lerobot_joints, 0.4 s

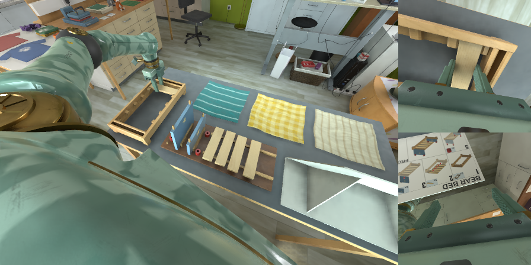R joints 141 38 -141 70 -111 130 -51, 478 -427 385, -20 -28 -94, 32 -93 20, 110. L joints 84 62 -107 51 127 -81 113, 465 592 53, 0 -1 -100, 97 24 0, 39. Torso joints 419. Base. Head 37 56. Camera 97 43 544, 44 34 -83, 60 -80 0
{"right_j1.pos": 140.8, "right_j2.pos": 38.4, "right_j3.pos": -140.8, "right_j4.pos": 70.1, "right_j5.pos": -111.4, "right_j6.pos": 130.0, "right_j7.pos": -50.8, "right_grip.pos": 100, "left_j1.pos": 84.3, "left_j2.pos": 62.2, "left_j3.pos": -106.9, "left_j4.pos": 50.7, "left_j5.pos": 126.9, "left_j6.pos": -80.6, "left_j7.pos": 112.9, "left_grip.pos": 35, "t1.pos": 419.4, "forward.pos": 0.0, "left.pos": 0.0, "turn_left.pos": 0.0, "pan.pos": 37.2, "tilt.pos": 56.2}

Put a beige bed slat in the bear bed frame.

{"right_j1.pos": 140.8, "right_j2.pos": 38.4, "right_j3.pos": -140.8, "right_j4.pos": 70.1, "right_j5.pos": -111.4, "right_j6.pos": 130.0, "right_j7.pos": -50.8, "right_grip.pos": 100, "left_j1.pos": 84.2, "left_j2.pos": 62.1, "left_j3.pos": -106.8, "left_j4.pos": 50.3, "left_j5.pos": 127.0, "left_j6.pos": -80.7, "left_j7.pos": 112.7, "left_grip.pos": 49, "t1.pos": 419.5, "forward.pos": 0.1, "left.pos": 0.2, "turn_left.pos": 0.0, "pan.pos": 37.2, "tilt.pos": 56.2}
